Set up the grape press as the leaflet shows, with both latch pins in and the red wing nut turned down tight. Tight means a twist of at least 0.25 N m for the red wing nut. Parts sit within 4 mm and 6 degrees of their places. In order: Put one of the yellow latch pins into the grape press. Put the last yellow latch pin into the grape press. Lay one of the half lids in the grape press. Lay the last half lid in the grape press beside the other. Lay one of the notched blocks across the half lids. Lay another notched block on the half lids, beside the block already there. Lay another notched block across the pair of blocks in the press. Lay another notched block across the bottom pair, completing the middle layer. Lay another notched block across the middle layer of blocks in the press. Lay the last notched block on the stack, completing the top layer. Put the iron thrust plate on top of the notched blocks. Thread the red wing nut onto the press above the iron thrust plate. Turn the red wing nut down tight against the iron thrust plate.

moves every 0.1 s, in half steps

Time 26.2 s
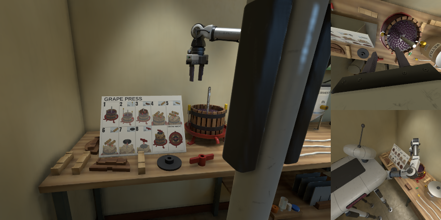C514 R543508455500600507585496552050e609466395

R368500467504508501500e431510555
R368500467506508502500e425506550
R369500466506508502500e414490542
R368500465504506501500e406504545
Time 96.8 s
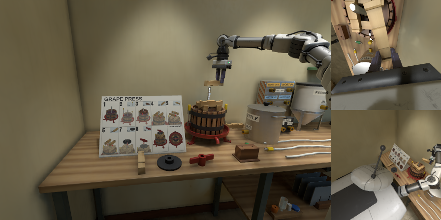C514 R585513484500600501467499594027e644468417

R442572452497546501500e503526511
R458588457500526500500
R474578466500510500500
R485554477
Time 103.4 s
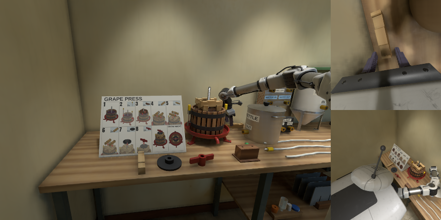C514 R619587502532593518513515402049e650501423

R507520504
R502508501
R500500500
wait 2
R500500500500500500460
R500500500500500500460
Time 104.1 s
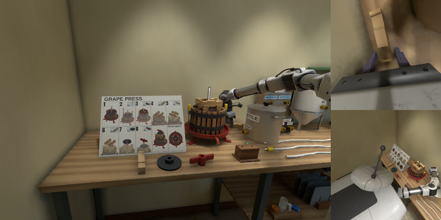C514 R620589503532593518513515402049e650502424

R500500500500500500460
hold
R500500500500500500463
hold
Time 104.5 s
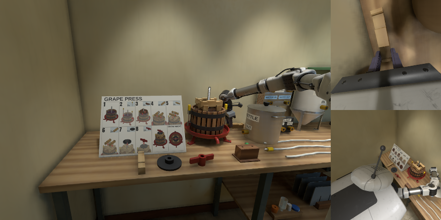C514 R620589503532593518513515402028e650502424

hold
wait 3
R502482501
R502458501500496500500
R501422498500484500500
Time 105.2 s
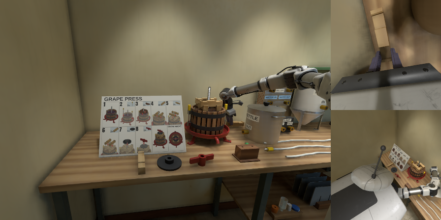C514 R620584503531593519515515402027e651500423

R501400491498470499500
R497382482497456498500
R487378471495446497500
R475380460495442497500
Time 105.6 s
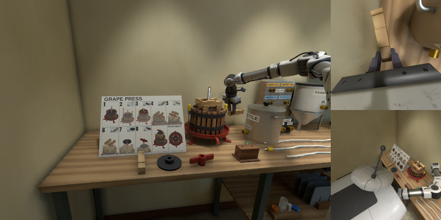C514 R618561499525593526545512412027e658486418

R465388449495442497500
R453398438493442496500e537450461
R446404431494442494500e535472467
R440410425496444495500e535496476
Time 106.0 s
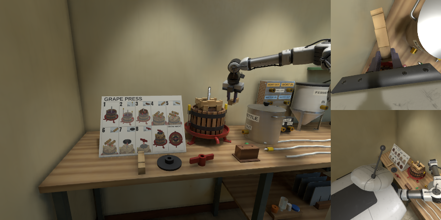C514 R609540486516594531577508436027e666475410

R438414424496446495500e525498482
R436416423496446495500e518506490
R436416423498446496500e511502493
R435418422498444496500e504490493
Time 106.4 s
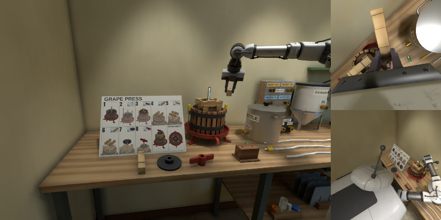C514 R598525473508594534593505465027e670475407

R434424424499444495500
R431448429499448495500
R432478439498454496500
R438522459499466497500
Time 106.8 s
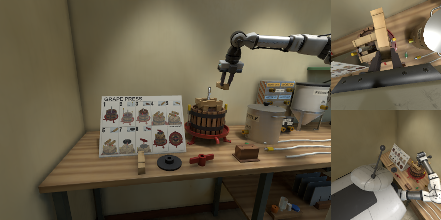C514 R583514457498594534600501504027e668471407

R448554478501476498500
R465564493500488500500
R479550499500494500500
R492528502
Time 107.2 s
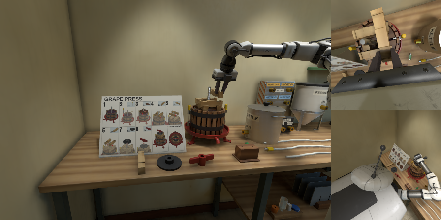C514 R576525456496594534599500512027e665475411

hold
hold
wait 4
R501502498498498499500
R501506498498498496500
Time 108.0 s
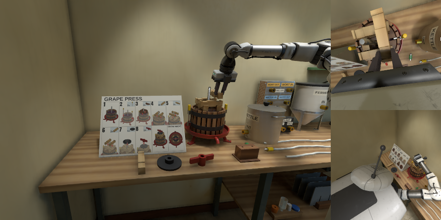C514 R576526456496594534599500512027e665476411

R499512497
R499514497
R501516498500498500500
R502518501
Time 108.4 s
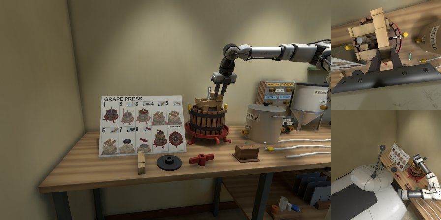C514 R576529455497594533599498513027e664477412

R500518500
R500516500
R500510500
hold
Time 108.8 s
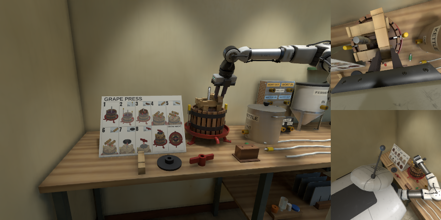C514 R576531456497594534599498513027e665477412

hold
R499502502
R497498501
R497496501499502502500
R498498499
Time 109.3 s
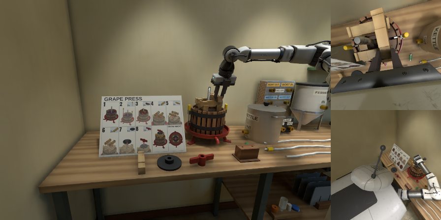C514 R576531456497594533599499513027e664477412

R500502500500502500500
R500506500
R500508500
R500508500
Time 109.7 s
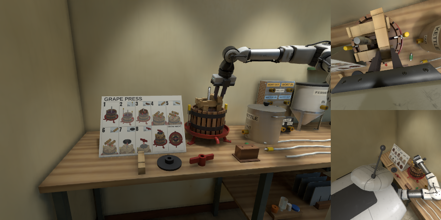C514 R576531456497594533599499512027e664478412

hold
hold
R500500500
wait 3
R500500500500500500511
hold
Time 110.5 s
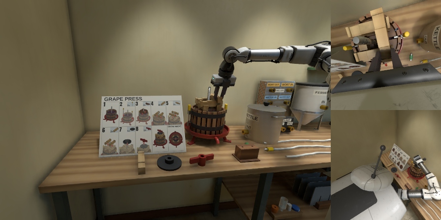C514 R576532455497594533599499512027e664478412

hold
hold
hold
hold
R501494498
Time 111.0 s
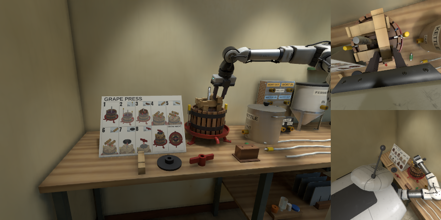C514 R576532455497594533599499512038e664478412

R501476491
R494460483500500500511
R480450472
R455456462
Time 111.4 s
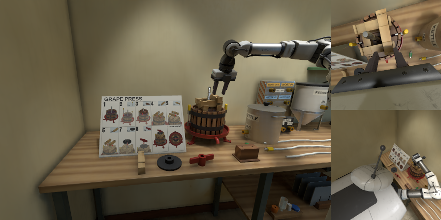C514 R573524451497594533599499512049e663474411

R425478446e440504534
R401508435e420520548
R394536431497498501500e407520547
R396552432e403510538
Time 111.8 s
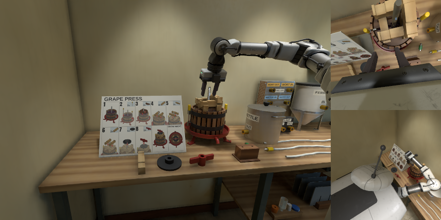C514 R554526439497595532599499513049e648475419

R399562431
R401566432
R401568435499500502500
R401568435
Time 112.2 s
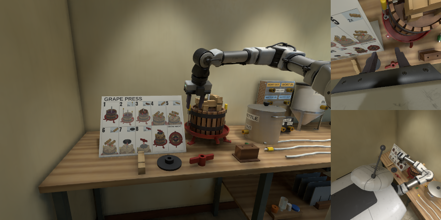C514 R534539426497595532599499513049e627478425

R401568435
R400568434499498502500
R400568434
R402566433
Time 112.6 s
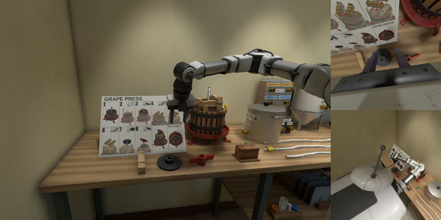C514 R516552414496595532599499513049e603484425

R402564433
R402564430499498502500
R400562429
R403562429497498501500
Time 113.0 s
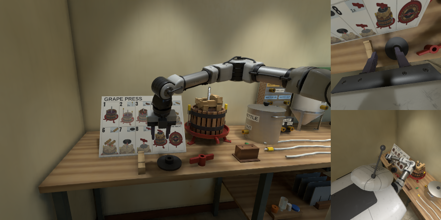C514 R494566399496595531599500514049e579492419

R406558431
R418550438
R438536452
R462522470
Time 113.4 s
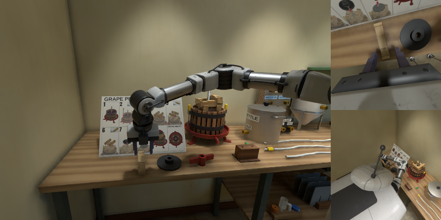C514 R479575387496595531599499514049e562500408

R482508487
R495502497
hold
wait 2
R500518504
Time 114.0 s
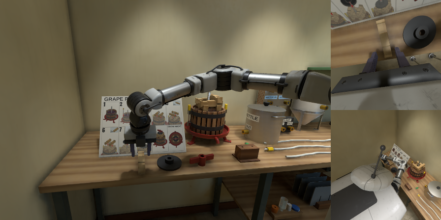C514 R478576386496595531599500515049e560501407

R499536509
R497550512500498500500
R496550514
R497546512
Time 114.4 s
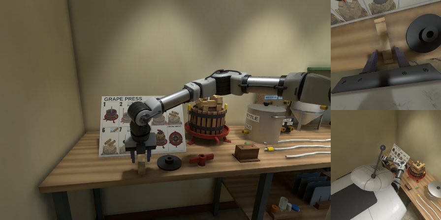C514 R477584388495595530599500515049e559506407

R499538513
R499522506
hold
hold
hold
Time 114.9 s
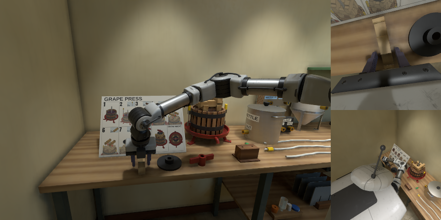C514 R477590390495595530599500516049e559508406

R501500503500500500460
R501500503500500500460
R500500500500500500460
hold
